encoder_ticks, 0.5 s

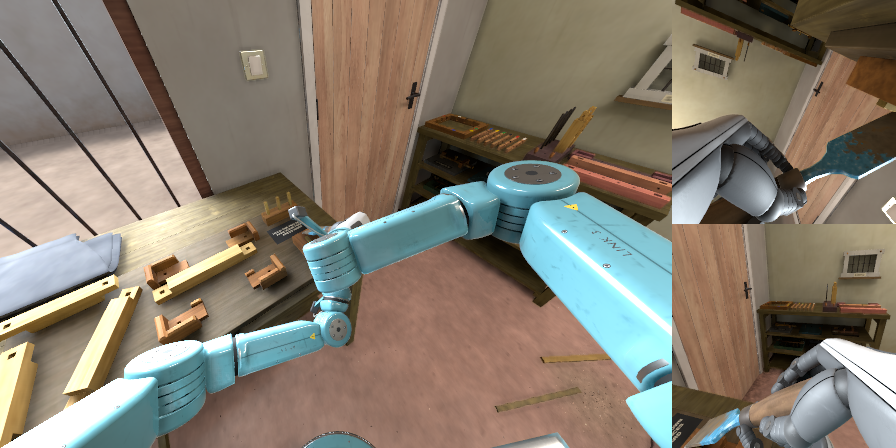R joints 93 18 -103 116 30 -111 173, 521 -78 204, 65 24 -72, 43 -90 8, 25, tips 15 24 124, 22 63 126, 4 65 125. L joints 49 1 -91 69 -79 -68 12, 552 -64 163, 83 32 46, -37 93 0, 11, tips 16 -28 124, 16 -63 125, 6 -45 63. Torso joints 315. Base. Head -9 43. Camera 148 -13 576, 72 -11 -68, -15 -99 0
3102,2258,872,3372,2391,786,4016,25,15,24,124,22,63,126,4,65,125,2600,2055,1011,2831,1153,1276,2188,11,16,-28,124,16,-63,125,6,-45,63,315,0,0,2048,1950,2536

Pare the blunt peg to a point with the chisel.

3112,2306,875,3467,2381,781,4005,11,17,45,118,20,48,121,5,58,123,2574,2036,1030,2879,1164,1235,2094,0,16,-46,118,18,-46,120,6,-45,63,315,0,0,2048,1949,2536
